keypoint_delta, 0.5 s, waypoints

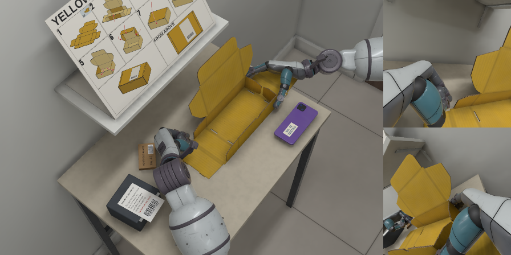R 164 1302 937, -64 32 -70, -74 0 67, 119, tips 23 -12 151, 31 137 149, 7 137 150. L -86 1294 764, 47 71 53, 76 -1 -65, 0, tips 29 -55 100, 26 -60 154, 8 -55 93. Base. Camera 1338, -4 85 53, 100 5 0

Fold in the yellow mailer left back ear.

R500501501496500503504500496t495526503i499487504m500487502 L494505509501501499501501499t500499500i500501500m500500500 B500500500
